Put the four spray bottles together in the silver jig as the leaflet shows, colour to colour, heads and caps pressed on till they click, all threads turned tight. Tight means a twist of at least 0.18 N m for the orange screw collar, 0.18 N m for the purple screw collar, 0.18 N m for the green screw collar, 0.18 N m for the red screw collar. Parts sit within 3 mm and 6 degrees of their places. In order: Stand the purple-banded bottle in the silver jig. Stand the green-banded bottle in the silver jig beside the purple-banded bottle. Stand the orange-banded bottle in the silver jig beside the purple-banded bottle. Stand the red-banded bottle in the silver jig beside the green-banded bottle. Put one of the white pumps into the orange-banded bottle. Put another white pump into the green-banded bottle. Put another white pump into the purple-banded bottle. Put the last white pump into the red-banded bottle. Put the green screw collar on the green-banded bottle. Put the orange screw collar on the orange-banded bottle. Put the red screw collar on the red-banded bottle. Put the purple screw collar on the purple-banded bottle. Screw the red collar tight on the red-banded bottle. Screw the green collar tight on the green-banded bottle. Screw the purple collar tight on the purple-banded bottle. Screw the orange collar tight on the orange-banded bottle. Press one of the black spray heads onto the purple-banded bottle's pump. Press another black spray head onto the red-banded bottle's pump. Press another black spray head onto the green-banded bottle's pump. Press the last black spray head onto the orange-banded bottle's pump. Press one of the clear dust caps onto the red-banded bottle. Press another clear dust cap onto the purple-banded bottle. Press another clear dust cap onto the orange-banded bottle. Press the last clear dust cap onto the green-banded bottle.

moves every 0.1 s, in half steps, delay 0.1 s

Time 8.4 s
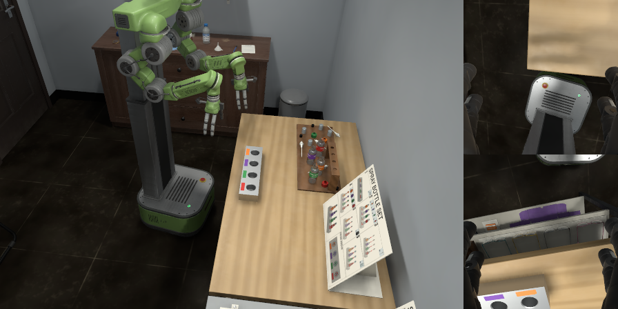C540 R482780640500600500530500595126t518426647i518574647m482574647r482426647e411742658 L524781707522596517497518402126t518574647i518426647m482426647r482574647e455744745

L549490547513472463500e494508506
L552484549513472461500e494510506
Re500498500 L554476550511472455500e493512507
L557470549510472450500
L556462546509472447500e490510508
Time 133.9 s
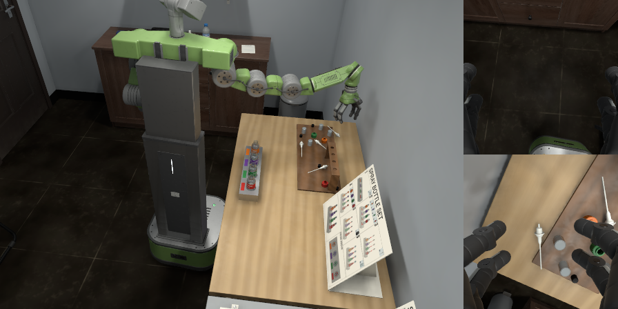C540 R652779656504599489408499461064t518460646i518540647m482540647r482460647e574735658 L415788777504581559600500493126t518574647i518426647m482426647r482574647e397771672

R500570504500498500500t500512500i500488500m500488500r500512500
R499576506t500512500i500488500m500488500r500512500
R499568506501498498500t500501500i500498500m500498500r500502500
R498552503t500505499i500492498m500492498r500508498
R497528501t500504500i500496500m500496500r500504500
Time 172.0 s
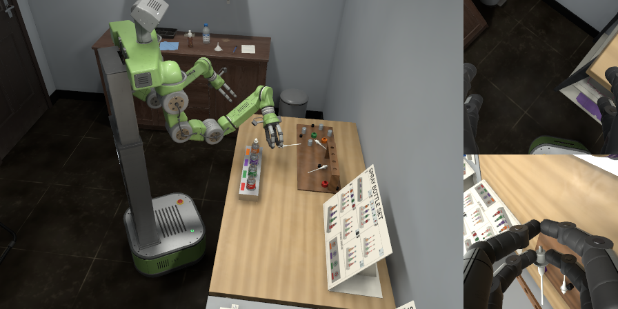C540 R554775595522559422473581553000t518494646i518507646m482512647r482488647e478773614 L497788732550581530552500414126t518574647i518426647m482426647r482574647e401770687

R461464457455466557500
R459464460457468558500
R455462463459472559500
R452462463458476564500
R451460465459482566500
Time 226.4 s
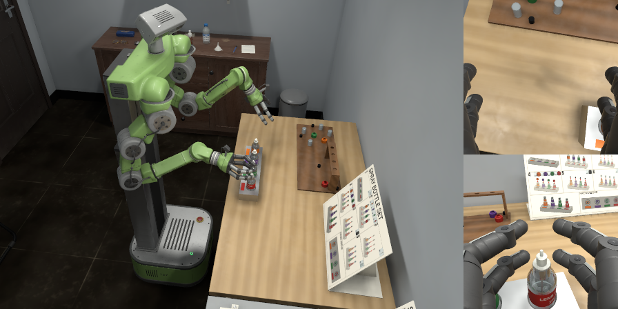C540 R525778554594512468468499405025t518480647i518520647m482521647r482480646e394783549 L549768652559581501502500400126t518574647i518426647m482426647r482574647e450762659

hold
hold
R500486500 L518504502500506500500t500494500i500506500m500506500r500494500e523510498
R501474498e503502502 L542508505500512500500t500489500i500511500m500511500r500489500e549522497
R511468486502504504500e515498518 L575516511498520499500t500489500i500512500m500511500r500489500e575522500
R524468468506510506500 L601522515499528497500t500491500i500511500m500511500r500489500e588514505
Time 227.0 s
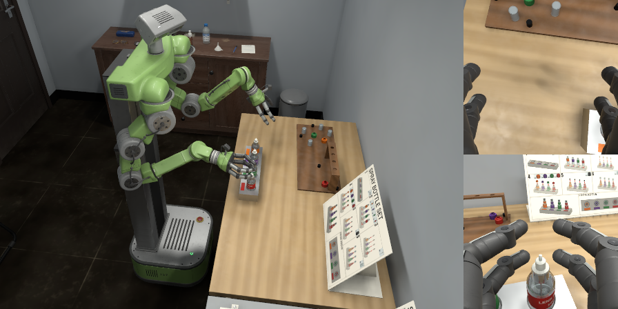C540 R525775553594513468468499405025t518480647i518520647m482521647r482480646e396783550 L555769652559581498496500400115t518565647i518435647m482435647r482565647e460766659

R544484440508520510500 L614530517499532497500t500494500i500511500m500511500r500489500
R559504416511526516500 L617536516499532497500t500495500i500511500m500511500r500489500
R562510407513528517500 L615540515499530497500t500495500i500511500m500511500r500489500
R560510403515530518500 L611542515499530494500t500493500i500511500m500511500r500489500
R555510400515530518500 L606546514499532494500t500492500i500511500m500511500r500489500
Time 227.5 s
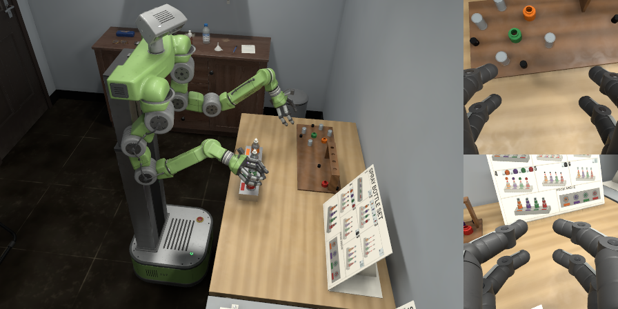C540 R539774533583527451449503414025t518480647i518520647m482521647r482479646e419787562 L587779656555581480467499406088t518555647i518451647m482451647r482549647e486763663

R550508397516528519500 L605550513499530494500t500491500i500511500m500511500r500489500
R542504394516526519500 L602554514499528494500t500491500i500512500m500512500r500488500
R535502390518526520500 L593552513500526496500t500491500i500511500m500511500r500489500
R525498388518524520500 L567538509500518496500t500492500i500505500m500505500r500495500
R514494386519522519500 L539522505500510496500t500490500i500504500m500504500r500496500
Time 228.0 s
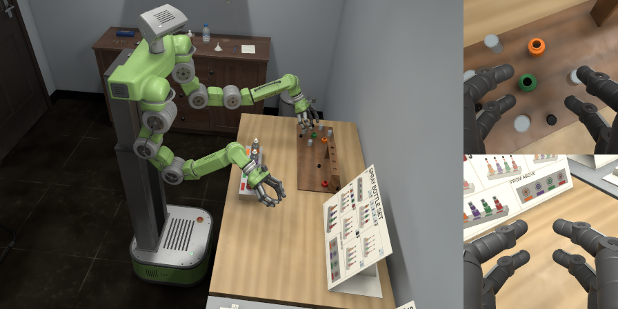C540 R551776504562549439429504430025t518480647i518520647m482521647r482479646e449783557 L614793659549580465443499418058t518541647i518468647m482467647r482533647e509753670

R498488386520520517500 L515510502t500497500i500506499m500506499r500494499
R485484387520518517500 Lt500486497i500523493m500524493r500476493
R470480392518516516500 L497498498501500498500t500496500i500500499m500500499r500500499
R456478395517512515500 Lt500497500i500494501m500494501r500506501
R444474404515508514500
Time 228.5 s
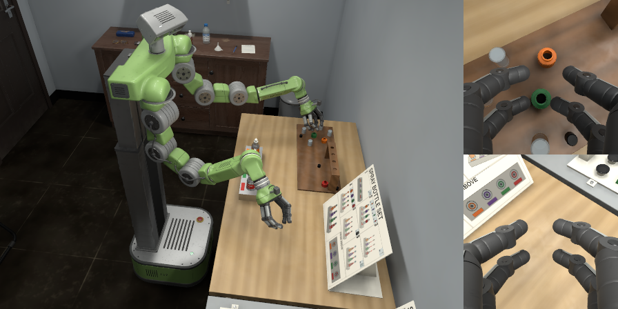C540 R548773474543568441418503443025t518480647i518520647m482521647r482479646e465771541 L618795659549579464440500420034t518529646i518479644m482479644r482521644e511752670

R430472415513506513500 L497500501
R420470424513506510500e498470450
R416470431511504509500e491474450
R421472442509502508500e490478456
R435478453507502507500e489476465 Le503500499
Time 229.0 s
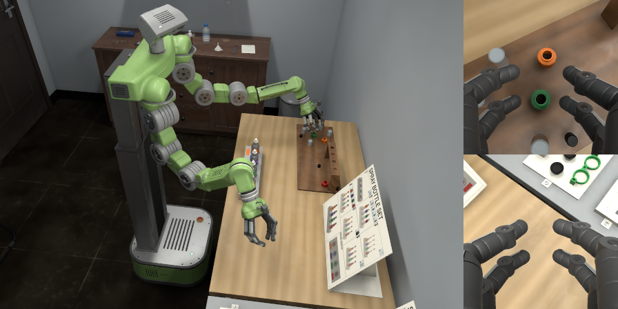C540 R528766452533579448415501447025t518480647i518520647m482521647r482479646e463763528 L618795659549579464440501420043t518530646i518471646m482471646r482529646e511752670

R456486468
R473488483502502504500
R485494493
hold
hold
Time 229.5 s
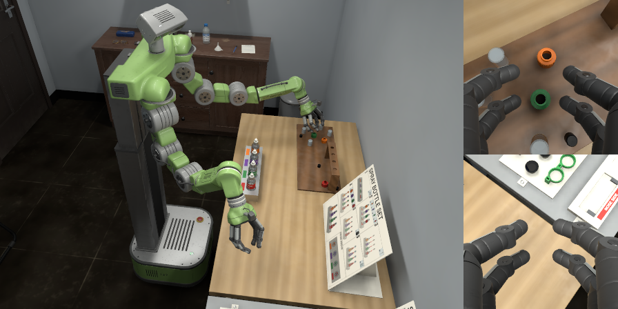C540 R519764446530582451415500448025t518480647i518520647m482521647r482479646e462760524 L618795659549579464440501420043t518530646i518471646m482471646r482529646e511752670

hold
hold
hold
L498498499
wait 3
L500512500
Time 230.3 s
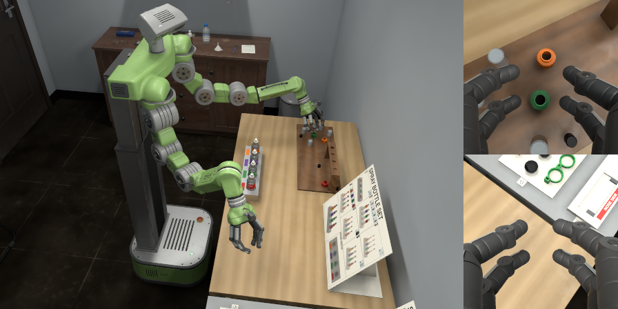C540 R519764446530582451415499448025t518480647i518520647m482521647r482479646e462760524 L618795659549579464440501420043t518530646i518471646m482471646r482529646e511752670

L503526499
L503534499
L500532500
L497526501
L496518502
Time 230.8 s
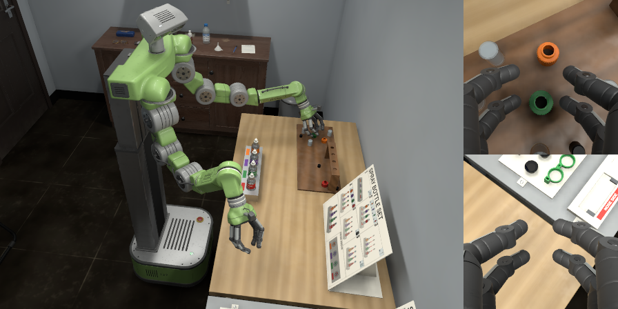C540 R519764446530582451415499448025t518480647i518520647m482521647r482479646e462760524 L619803658549579464440500420043t518530646i518471646m482470646r482529646e511754670

L496510502
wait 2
Lt500497500i500502500m500502500r500498500
Lt500492500i500508500m500508500r500492500
Lt500488500i500511500m500511500r500489500
Lt500490500i500511500m500511500r500489500
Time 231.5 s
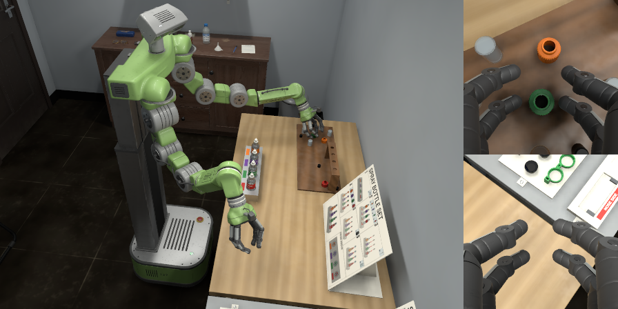C540 R519764446530582451415499448025t518480647i518520647m482521647r482479646e462760524 L619804658549579464440501420034t518524647i518475646m482475646r482525646e511755670

Lt500497499i500505499m500505499r500495499
Lt500496498i500508497m500509497r500491497
L497500501t500493496i500511495m500514494r500486494
Lt500493497m500514495r500486495
Lt500496499
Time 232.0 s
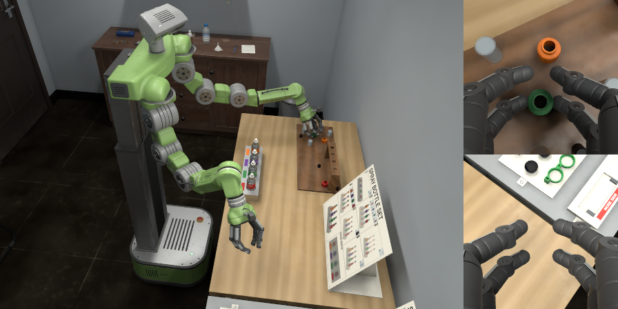C540 R519764446530582450415499448025t518480647i518520647m482521647r482479646e462760524 L619805658549579464440501420008t518513644i518489643m482480646r482520646e511755670

Lt500499500i500502500
hold
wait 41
L497484501
L496468500
L490450494
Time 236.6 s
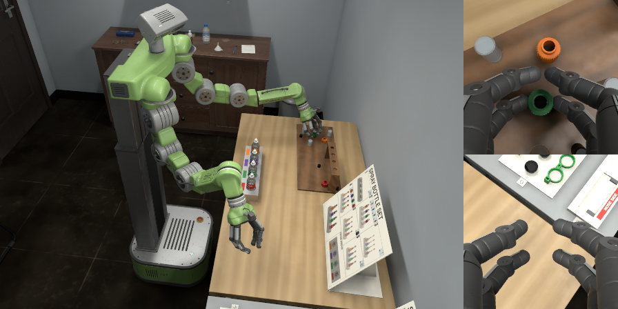C540 R519764446530582450415499448025t518480647i518520647m482521647r482479646e462760524 L619803658549579464440501420002t518511643i518493642m482480646r482520646e511754670

L480440483500502500500
L459444460500506500500
L435456438500508500500
L421462426499508502500e449534468
L419464422499510502500
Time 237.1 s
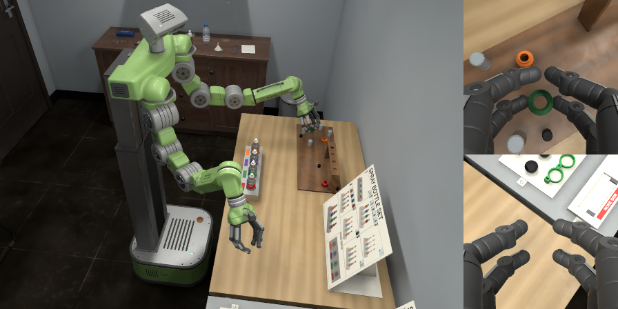C540 R519764446529582450415499448025t518480647i518520647m482521647r482479646e462760524 L608789648549579462437501422002t518511643i518493642m482480646r482520646e501758664

L421468423499510502500
L422468421499510502500
L421472423499510502500
L419474422499510502500
L417474421499510502500
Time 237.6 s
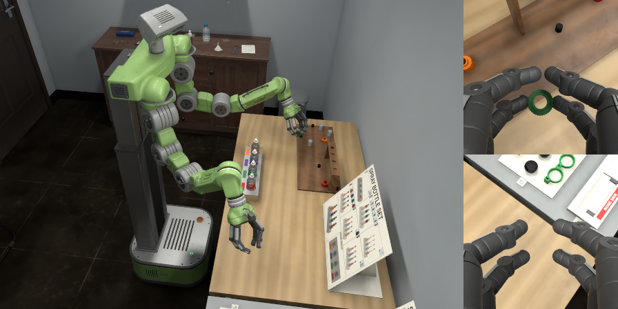C540 R519764446529582451415499448025t518480647i518520647m482521647r482479646e462760524 L589781629546579459432502427002t518511643i518493642m482480646r482520646e489763658

L417476421499510502500
L417480421499510502500
L417482421499510502500
L417484421499510502500e464506482
L417486421499510502500e466506483
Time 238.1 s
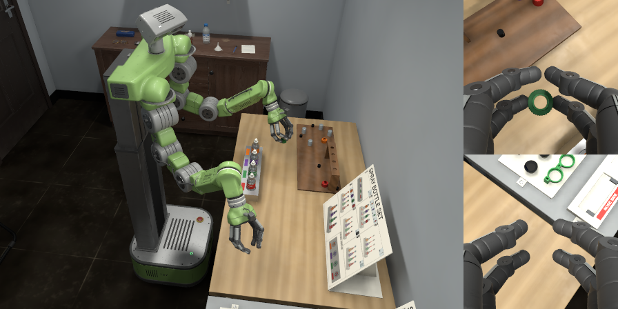C540 R519764445529582451415499448025t518480647i518520647m482521647r482479646e462760524 L564775605542579455426502433002t518511643i518493642m482480646r482520646e473765651

L417490421499510502500e467504484
L416492420499510502500e469502486
L416494420499510502500e471502487
L420496424499510502500e475500487
L430496435499510502500e481500488
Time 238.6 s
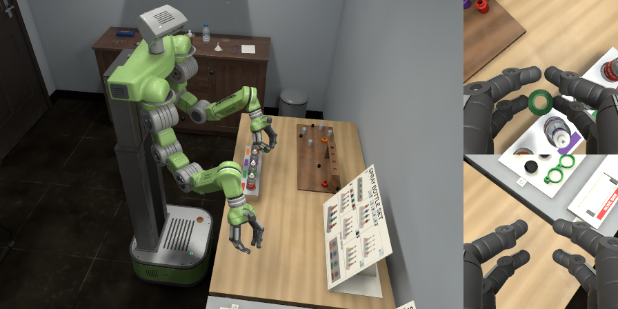C540 R519764446530582451415499448025t518480647i518520647m482521647r482479646e462760524 L542773583538579452421502439002t518511643i518493642m482480646r482520646e463766647

L443496448499508502500e488500488
L459498463e492500490
L475498480500502500500e496500495
L488498493500502500500e499500497
Le503500499
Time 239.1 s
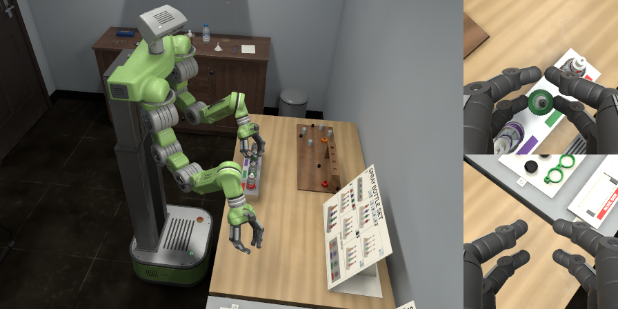C540 R519764446530582451415499448025t518480647i518520647m482521647r482479646e462760524 L530772572536579451418501443002t518511643i518493642m482480646r482520646e461767645

hold
hold
hold
hold
L496502502501500491500
L495506504502500485500
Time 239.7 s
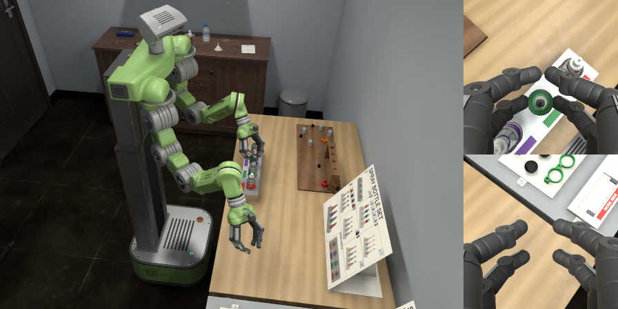C540 R519764445530582451415499448025t518480647i518520647m482521647r482479646e462760524 L530772572537579451418503443002t518511643i518493642m482480646r482520646e460767645

L494514506502500485500
L495522504500500488500
L496522502
L498520503
L498512503
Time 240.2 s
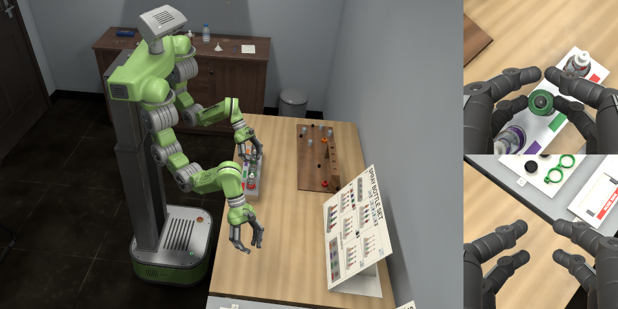C540 R519764446530582451415499448025t518480647i518520647m482521647r482479646e462760524 L530777572544576451418510443002t518511643i518493642m482480646r482520646e456772648

hold
hold
L499498502499500506500
L502500501494500513500
L502504501493500515500
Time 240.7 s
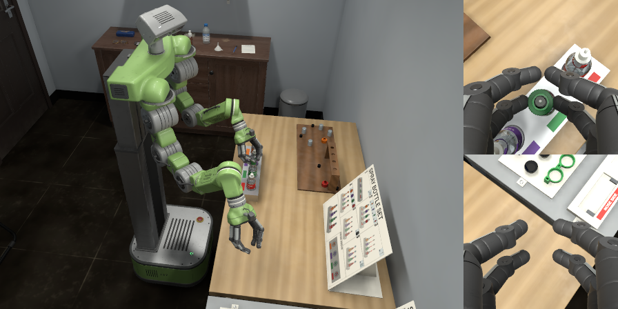C540 R519764446530582451415499448025t518480647i518520647m482521647r482479646e462760524 L530778572540577450418506443002t518511643i518493642m482480646r482520646e457771648

L499508502495500511500
L498510503497500505500
L498510503i500499500
L498506503t500505501i500495501m500508497r500492497
Lt500512503i500486504m500498500r500501500
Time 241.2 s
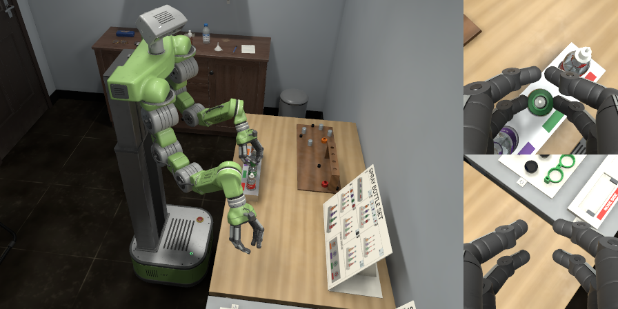C540 R519764446530582451415499448025t518480647i518520647m482521647r482479646e462760524 L530781572536578448418500443005t518512643i518491642m482480646r482520646e458771649

Lt500516503i500480504m500492500r500508500
Lt500513502m500491500r500509500
Lm500493501
hold
Lm500499500r500501500
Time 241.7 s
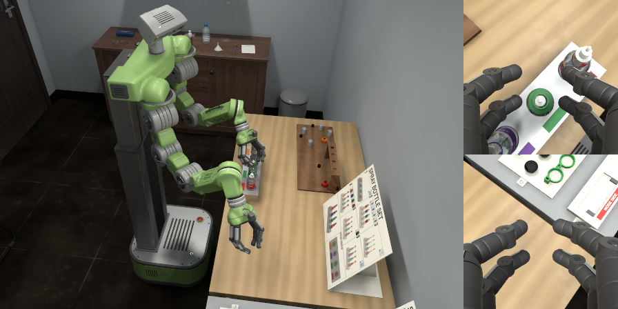C540 R519764446530582451415499448025t518480647i518520647m482521647r482479646e462760524 L530781572536578448418500443041t518529646i518472646m482471647r482529646e458771649

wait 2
L497488501
L501474503
L510464511500496500500
L526460523498490499500t500501500i500498500m500499500
L553474544499482497500
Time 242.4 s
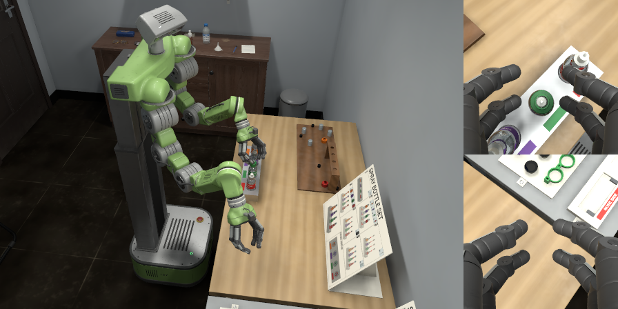C540 R519764445530582451415499448025t518480647i518520647m482521647r482479646e462760524 L532775573537577449419500441041t518529646i518472646m482471646r482529646e460768647

L576492563498476496500
L587502573499472494500
L587504573499470494500
L587506573499470494500
L587506573499470494500
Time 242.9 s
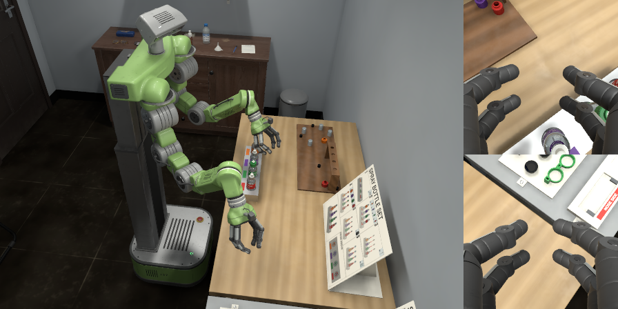C540 R519764446530582451415499448025t518480647i518520647m482521647r482479646e462760524 L554774590551575458435501424044t518530646i518470646m482470646r482529646e466768649

L587510573499470494500
L588512571499470494500
L588514571499470494500
L585518571500470493500
L585520571500470493500
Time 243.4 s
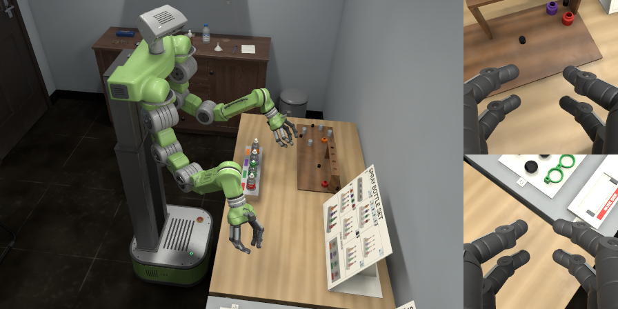C540 R519764446530582451415499448025t518480647i518520647m482521647r482479646e462760524 L579777610562573473458502409044t518530646i518470646m482470646r482529646e476768650

L586520570499470494500
L586522570499470494500
L586526570500470493500
L584528569500470493500
L583528568499470494500
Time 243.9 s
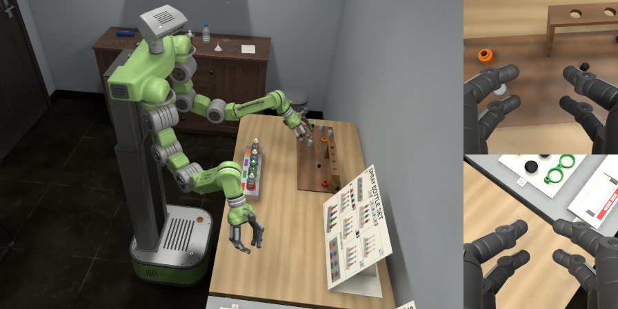C540 R519764446530582451415499448025t518480647i518520647m482521647r482479646e462760524 L603784629570570490485502401044t518530646i518470646m482470646r482529646e489765651

L583530568499472494500
L579530566500474493500
L570526558500476493500
L556522546499480494500
L537514532500486496500
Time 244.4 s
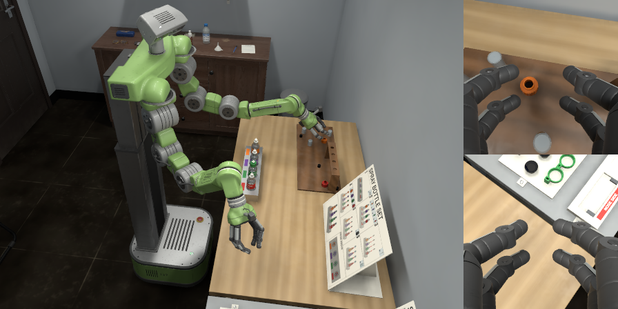C540 R519764446530582451415499448025t518480647i518520647m482521647r482479646e462760524 L625792646573568507509501400044t518530646i518470646m482470646r482529646e504759652

L521508520500492496500
L509502508499496497500
hold
hold
hold
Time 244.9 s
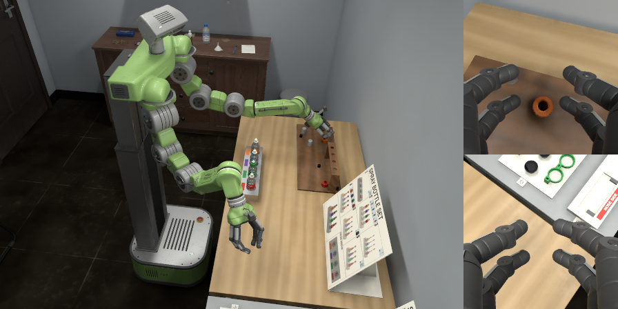C540 R519764446530582451415499448025t518480647i518520647m482521647r482479646e462760524 L630794650574567511514500401044t518530646i518470646m482470646r482529646e507758652

L499514497
L500530496
L499536497
L498532499
L497528501
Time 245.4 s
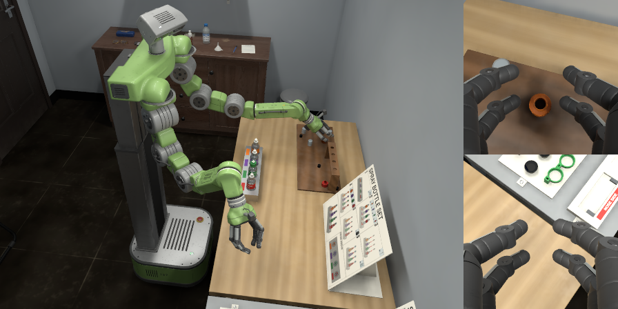C540 R519764446530582451415499448025t518480647i518520647m482521647r482479646e462760524 L630800648574567511514500401044t518530646i518470646m482470646r482529646e507760652

L498520503
L498510503
hold
L497500501
Lt500498500i500502500m500502500r500498500
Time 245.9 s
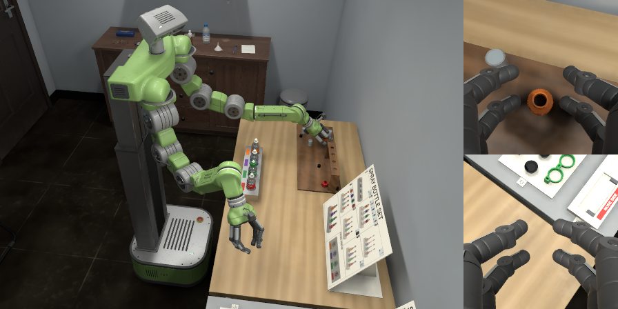C540 R519764446530582451415499448025t518480647i518520647m482521647r482479646e462760524 L630804648574567511514500401044t518530646i518470646m482470646r482529646e507760652

Lt500492500i500508500m500508500r500492500
Lt500489500i500511500m500511500r500489500
Lt500489500i500511500m500511500r500489500
Lt500498499i500504499m500504499r500496499
Lt500496498i500507497m500508497r500492497
Lt500494497i500510496m500513495r500487495
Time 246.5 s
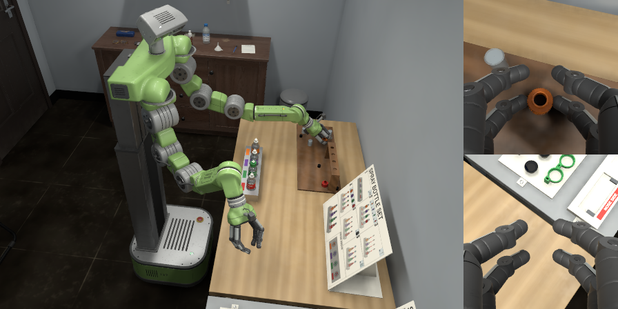C540 R519764446530582451415499448025t518480647i518520647m482521647r482479646e462760524 L630804648574567511514500401022t518519646i518481646m482479646r482521646e507760652

Lt500493497i500510496m500514495r500486495
Lt500496499i500507498
hold
Li500501500
hold
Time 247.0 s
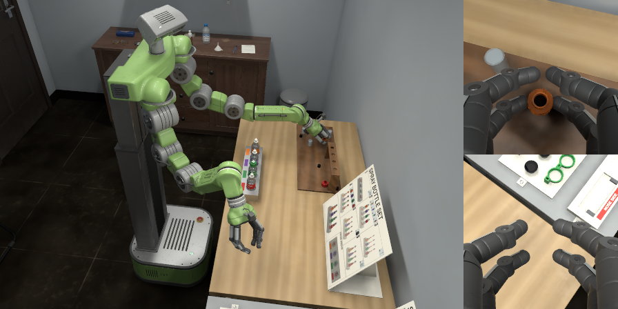C540 R519764446530582451415499448025t518480647i518520647m482521647r482479646e462760524 L630804648574567511514500401004t518512643i518492642m482480646r482520646e507760652

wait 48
L499484502
L496466502
Re503498499 L487446499500502500500e494500499
L474434493500504500500
L443434481500508500500
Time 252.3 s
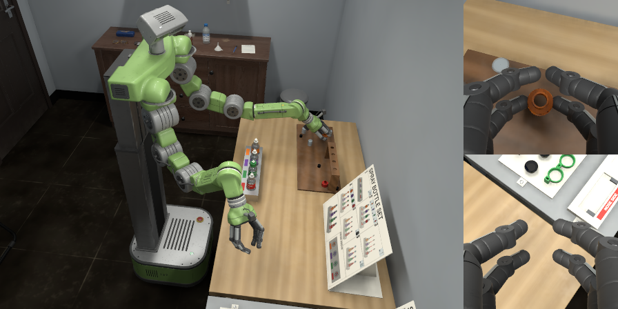C540 R519764446529582451415499448025t518480647i518520647m482521647r482479646e462760524 L627794648574566510513500401004t518512643i518492642m482480646r482520646e505761652

L416438472500512500500
L402444468500512500500m500513496
L399446466499514502500
L397452465501514503500
L397458465501514503500
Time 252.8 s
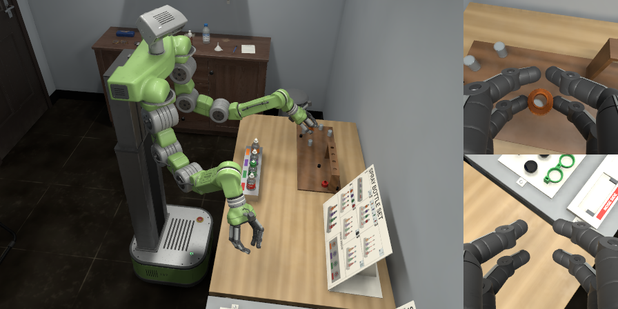C540 R519764446530582451415499448025t518480647i518520647m482521647r482479646e462760524 L602779638575566501501501400004t518512643i518492642m482480646r482520646e485767652

L396464464499516502500
L394466463499516502500
L391472463501516503500
L389480462501516503500
L389488462499516502500
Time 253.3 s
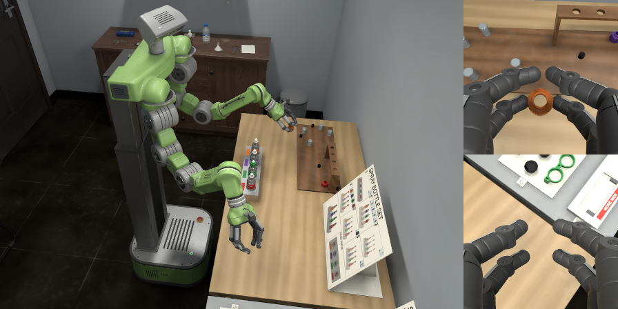C540 R519764446530582451415499448025t518480647i518520647m482521647r482479646e462760524 L573770627574566490486501401004t518512643i518492642m482480646r482520646e465771654

L389492462499516502500
L389498462501516503500
L391506463501516503500
L401508467499516502500
L414510472499514502500
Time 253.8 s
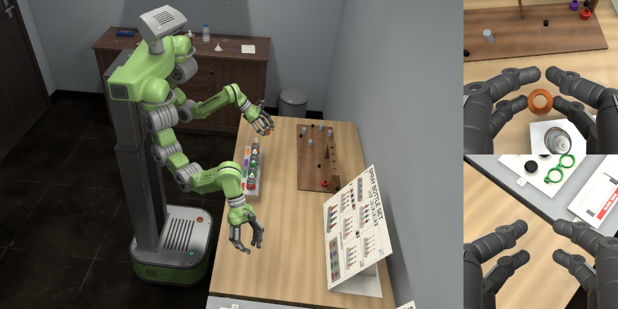C540 R519764446530582451415499448025t518480647i518520647m482521647r482479646e462760524 L544770617572566480472501404004t518512643i518492642m482480646r482520646e444773660

L437508480501510503500
L461506487502506501500
L482504496
hold
L497500501
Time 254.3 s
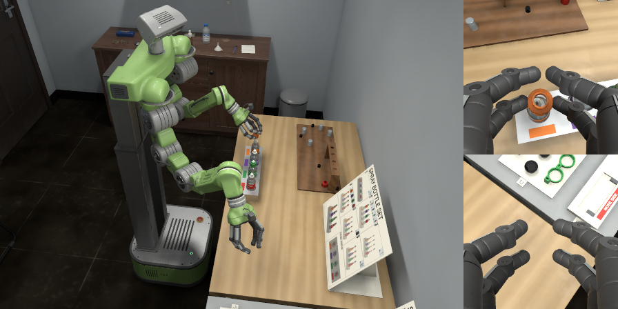C540 R519764446530582451415499448025t518480647i518520647m482521647r482479646e462760524 L535771613571567477467502406004t518512643i518492642m482480646r482520646e438773665

hold
hold
hold
hold
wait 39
L503504507494500499500
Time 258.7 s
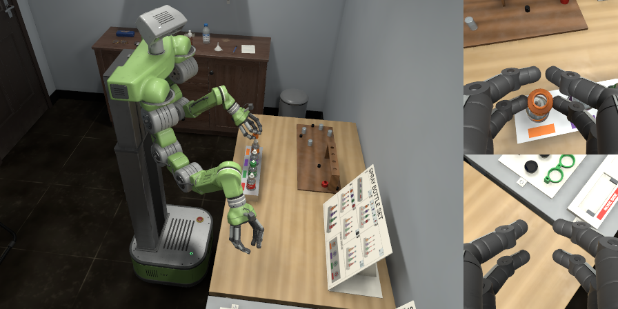C540 R519764446530582451415499448025t518480647i518520647m482521647r482479646e462760524 L535771613571567477467502406004t518512643i518492642m482480646r482520646e438773665

L508512510489500495500
L506518509
L501522506
L499520502
L497516501
